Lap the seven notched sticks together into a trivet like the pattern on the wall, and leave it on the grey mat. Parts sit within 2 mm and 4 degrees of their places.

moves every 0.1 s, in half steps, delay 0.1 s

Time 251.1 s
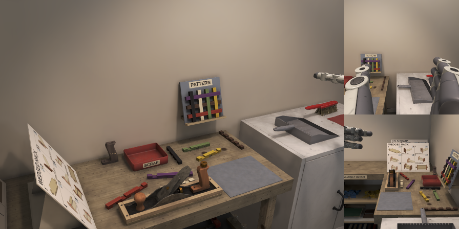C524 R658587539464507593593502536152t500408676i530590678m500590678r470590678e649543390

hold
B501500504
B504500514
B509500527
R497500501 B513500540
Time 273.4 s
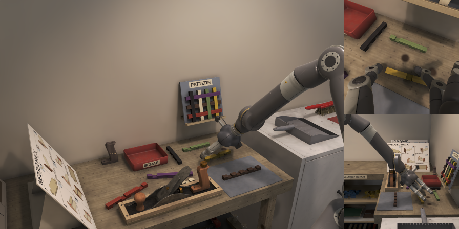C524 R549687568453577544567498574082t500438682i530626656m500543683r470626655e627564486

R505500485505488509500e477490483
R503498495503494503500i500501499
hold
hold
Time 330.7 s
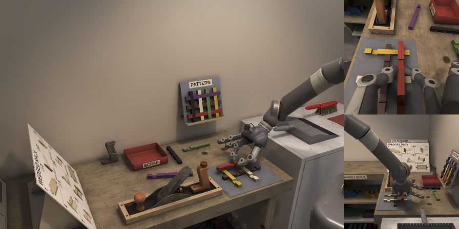C524 R573688548438575477460496592011t500480675i530623659m500515678r470626655e657567508

R500510500
R501510498
R500510500
R500510500
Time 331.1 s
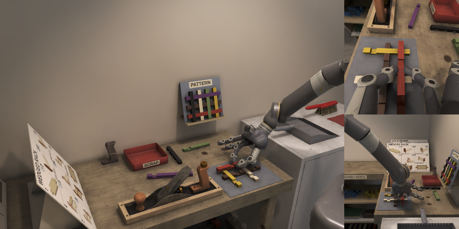C524 R573690548437574477461496592011t500480675i530623659m500515678r470626655e658568508

R500508500
R500508500
hold
hold
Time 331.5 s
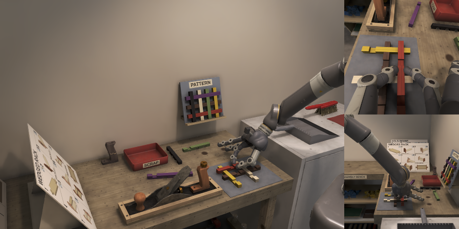C524 R573692548437574477461496592011t500480675i530623659m500515678r470626655e658570509

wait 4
Rt500510496i500502498m500485494
Rt500499500i500501500m500499500
Rt500498500i500499500m500501500
Rt500498500i500499500m500502500
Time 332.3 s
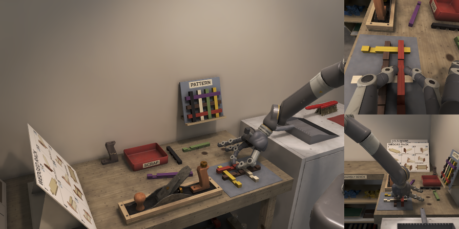C524 R573692548437574477461496592013t500479675i530623659m500516678r470626655e658570509

Rt500497500i500499501m500503500
Ri500498502
Ri500498502m500503500
Rt500499500i500502498m500503500r500499501
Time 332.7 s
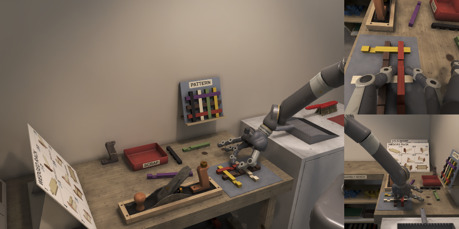C524 R573692548437574477461496592019t500476676i530621660m500519678r470626655e658570509

Rt500501500
Rt500501500i500503498
R500498500i500501500
R500492500t500499500i500501500m500501500
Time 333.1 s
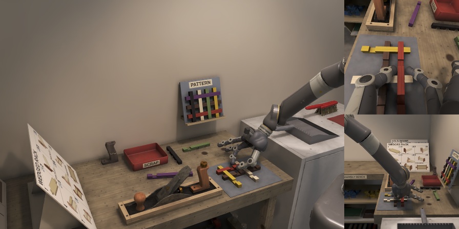C524 R573692548437574477461496592022t500476675i530623658m500521678r470625656e658570509

R500482500
R500474500i500501499
R500472500
R499474497
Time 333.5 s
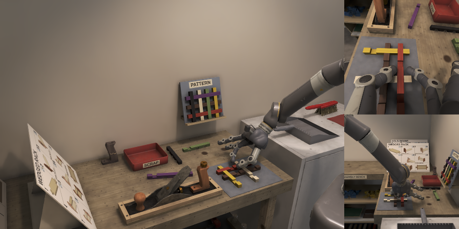C524 R573689548437575477461496592023t500476676i530624658m500522678r470625656e658567508

R499482497
R500492500
hold
hold
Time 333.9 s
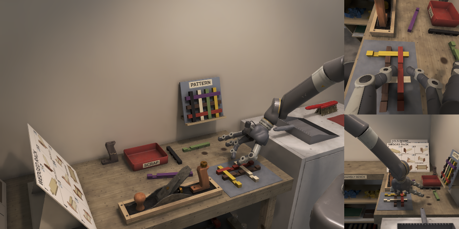C524 R573685547437575477461496592024t500475676i530625657m500522678r470625656e658565506

hold
hold
R496482505500506500500t500491500m500509500
R490468508500514500500t500483500m500517500
R480478515501530498500t500476500m500524500
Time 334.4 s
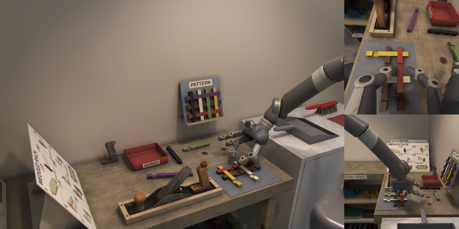C524 R572684548437574478463496593027t500474676i530625657m500524678r470625656e658564506

R469496523499544497500t500473500m500526500
R464504530500552496500t500472500m500527500
R462506531500556496500t500475500m500527500
R460506530500556496500t500472500m500527499
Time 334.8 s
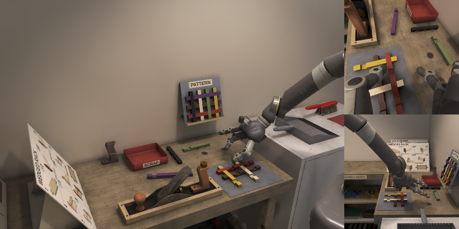C524 R566681554435576497492497600087t500445676i530625657m500555679r470625656e655558502

R461506533499556497500t500470499m500526499
R459508532499556497500t500478499
R459512532499556497500m500509499
R455518535499556497500t500496500
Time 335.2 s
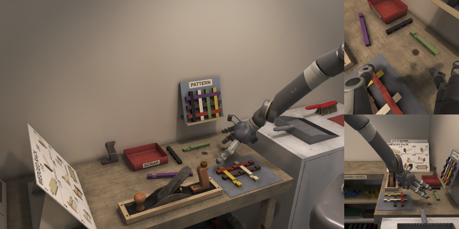C524 R558683561441578523534498594152t500412676i530625657m500588678r470625656e649556502

R454524538497556497500t500498500m500501500
R449522549496556498500
R444516560499554497500
R447502563499544497500e388508495
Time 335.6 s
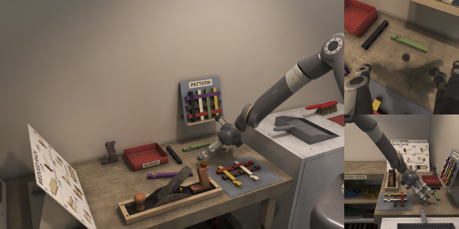C524 R548687571457579542570500571152t500407676i530625657m500591678r470625656e635560506

R451486563499532497500e409510491
R457480560502524496500e439518498
R461484555501520498500e459528508
R471498544501514498500
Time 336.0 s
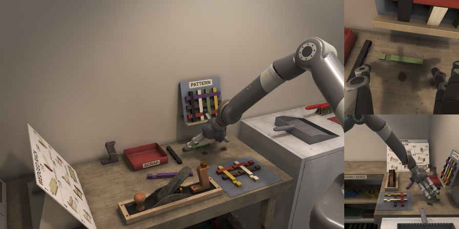C524 R537686585471581551587500550152t500407676i530625657m500591678r470625656e615563505

R480510528501508498500
R489510515
R496504505
hold
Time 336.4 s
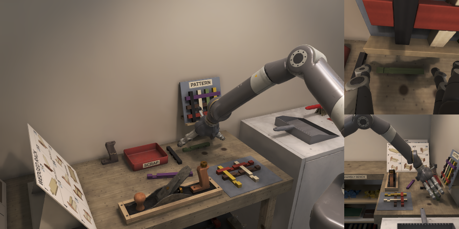C524 R533687592476581553590499543152t500407676i530625657m500591678r470625656e611569508

hold
R500498500500502500500
hold
hold
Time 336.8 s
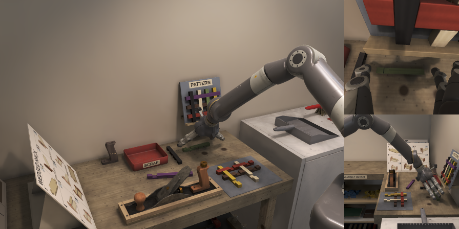C524 R533687592476581553590499543152t500407676i530625657m500591678r470625656e610569508

R500516500
R499532497
R499536497
R501526498
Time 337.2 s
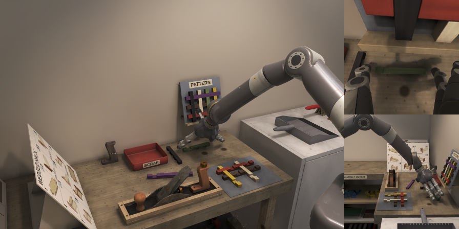C524 R533690592476581553591499542152t500407676i530625657m500591678r470625656e609571508

R501514498
hold
hold
hold
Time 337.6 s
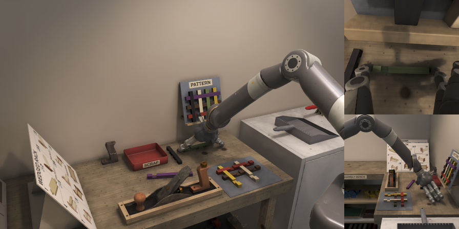C524 R533694591476581554591499542152t500407676i530625657m500591678r470625656e608573509

hold
Rt500509500m500491500
Rt500512500m500487500
Rt500511500m500488500
Rt500505501m500494502r500499501
Rt500510504i500496503m500478506r500494505
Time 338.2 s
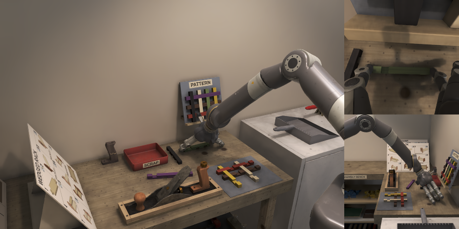C524 R533694591476581554591499542146t500415675i530625657m500584677r470625656e608573509

Rt500520506i500493506m500462506r500493506
Rt500525506i500493506m500457505r500493506
Rt500528505i500492506m500458503r500492506
Ri500492506r500492506
